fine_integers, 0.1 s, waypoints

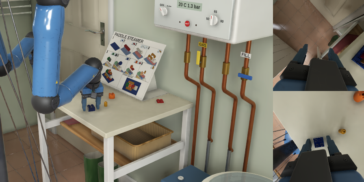R 354 -129 18, 16 24 -96, 83 -56 0, 54. L 526 383 42, 32 12 -94, 33 -94 -1, 72. Base. Camera -801 -1161 677, 78 52 -35, 56 -82 2
35431,-12870,1781,-26310,-13944,-3898,5367,52572,38282,4227,-29911,-5061,-5182,7243,0,0,0

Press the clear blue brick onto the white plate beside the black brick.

35529,-12973,1869,-26253,-13985,-4033,1367,52550,38309,4227,-29938,-4950,-5151,7242,6,2,-1
